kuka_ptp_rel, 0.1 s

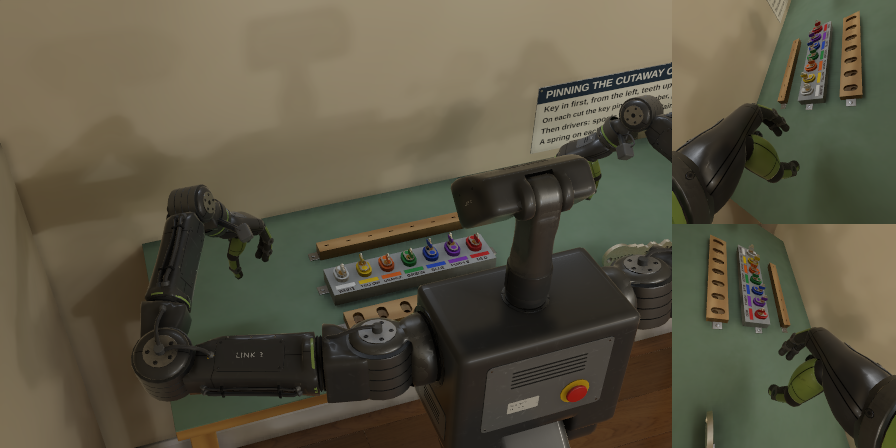R joints 79 76 -62 99 109 -76 -31, 446 -344 957, -1 -1 -100, 58 81 -1, 50, tips 15 14 124, 24 79 125, 6 79 125, -10 40 66, -21 39 60. L joints 82 76 -66 99 109 -75 -31, 449 338 956, -1 1 -100, -59 81 1, 50, tips 15 -14 124, 24 -79 125, 6 -79 125, -10 -40 66, -22 -39 60. Torso joints 317. Base. Camera -745 488 1998, 75 -20 -63, -29 -96 -4

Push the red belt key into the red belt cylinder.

END
